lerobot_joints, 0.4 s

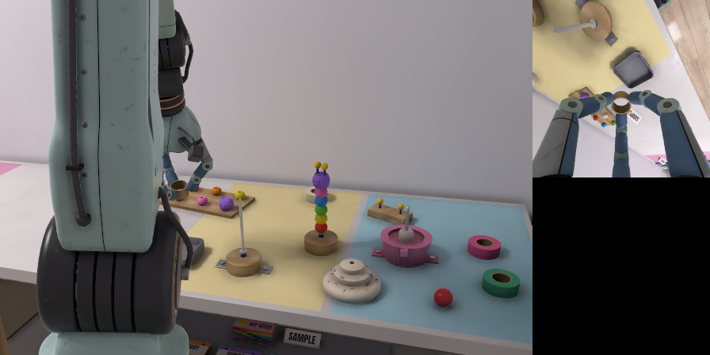R joints -35 -12 134 -12 33 -81, 283 196 140, 23 15 -96, -56 83 0, 25, tips 0 -21 146, 18 10 146, -17 10 146. Torso joints 161. Base. Camera -338 -360 475, 79 49 -37, 51 -86 -4
{"j1.pos": -35.2, "j2.pos": -11.6, "j3.pos": 133.9, "j4.pos": -12.1, "j5.pos": 33.0, "j6.pos": -80.8, "grip.pos": 18, "thumb_x.pos": 0.0, "thumb_y.pos": -21.0, "thumb_z.pos": 146.3, "index_x.pos": 18.3, "index_y.pos": 10.0, "index_z.pos": 146.3, "middle_x.pos": -17.2, "middle_y.pos": 10.3, "middle_z.pos": 146.4, "t1.pos": 161.4, "forward.pos": 0.0, "left.pos": 0.0, "turn_left.pos": 0.0}

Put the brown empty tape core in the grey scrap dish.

{"j1.pos": -36.0, "j2.pos": -2.4, "j3.pos": 136.8, "j4.pos": -16.8, "j5.pos": 23.8, "j6.pos": -74.3, "grip.pos": 7, "thumb_x.pos": 0.0, "thumb_y.pos": -11.0, "thumb_z.pos": 142.0, "index_x.pos": 5.9, "index_y.pos": 2.6, "index_z.pos": 140.2, "middle_x.pos": -4.6, "middle_y.pos": 2.6, "middle_z.pos": 140.1, "t1.pos": 161.4, "forward.pos": 0.0, "left.pos": 0.0, "turn_left.pos": 0.0}
